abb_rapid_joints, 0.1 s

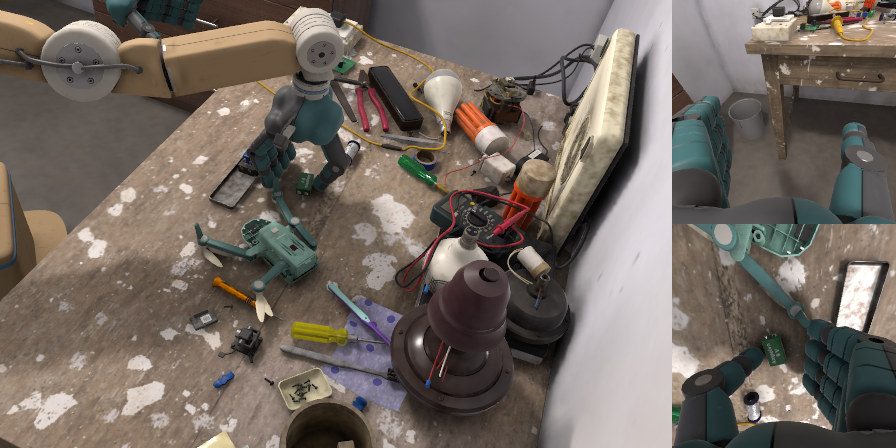R joints 70 31 31 -156 101 37, 712 -401 794, -1 3 -100, -71 70 3, 57, tips 0 -43 180, 43 40 184, 14 40 184, -14 40 184, -43 40 184. L joints 6 28 97 71 -38 42, 629 262 715, 79 -49 -36, -54 -84 -3, 156, tips 0 97 180, 43 -93 183, 14 -93 183, -14 -93 183, -43 -93 183. Torso joints 368. Camera 388 -1144 1527, 34 60 -73, 92 -38 11
T_ROB_R: MoveAbsJ [69.6,31.4,31.1,-155.6,100.7,36.7], vmax, fine, tool0;
T_ROB_R: g_MoveTo 57.1;
T_ROB_R: Set_thumb [0.0,-42.7,180.1];
T_ROB_R: Set_index [42.7,40.2,183.5];
T_ROB_R: Set_middle [14.2,40.2,183.5];
T_ROB_R: Set_ring [-14.2,40.2,183.5];
T_ROB_R: Set_little [-42.7,40.2,183.5];
T_ROB_L: MoveAbsJ [6.0,28.0,96.8,71.1,-38.3,41.5], vmax, fine, tool0;
T_ROB_L: g_MoveTo 156.4;
T_ROB_L: Set_thumb [0.0,96.6,180.2];
T_ROB_L: Set_index [42.7,-93.4,183.4];
T_ROB_L: Set_middle [14.2,-93.4,183.4];
T_ROB_L: Set_ring [-14.2,-93.4,183.4];
T_ROB_L: Set_little [-42.7,-93.4,183.4];
Set_torso [368.0];

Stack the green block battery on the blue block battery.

T_ROB_R: MoveAbsJ [68.7,31.6,32.1,-155.3,100.9,36.7], vmax, fine, tool0;
T_ROB_R: g_MoveTo 53.2;
T_ROB_R: Set_thumb [0.0,-39.7,180.1];
T_ROB_R: Set_index [42.7,37.2,183.5];
T_ROB_R: Set_middle [14.2,37.2,183.5];
T_ROB_R: Set_ring [-14.2,37.2,183.5];
T_ROB_R: Set_little [-42.7,37.2,183.5];
T_ROB_L: MoveAbsJ [6.0,28.0,96.7,71.1,-38.3,41.5], vmax, fine, tool0;
